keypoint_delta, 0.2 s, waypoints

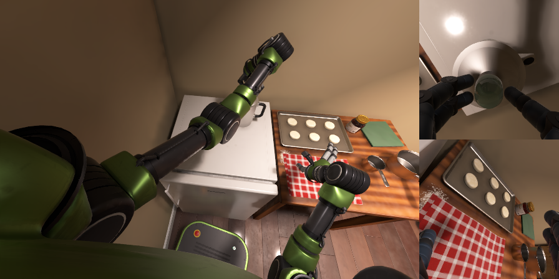R 438 610 316, 45 51 73, 60 -78 17, 126, tips 0 -75 146, 12 74 147, -12 74 147. L 185 523 618, 1 100 0, -80 0 60, 36, tips 0 27 146, 12 -26 147, -12 -26 146. Base. Camera 1577, 0 83 55, 100 0 0

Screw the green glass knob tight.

R500500500500500500499500500i500500500m500500500 L500499501486499488508500509t500500500i500500500m500500500 B500500500
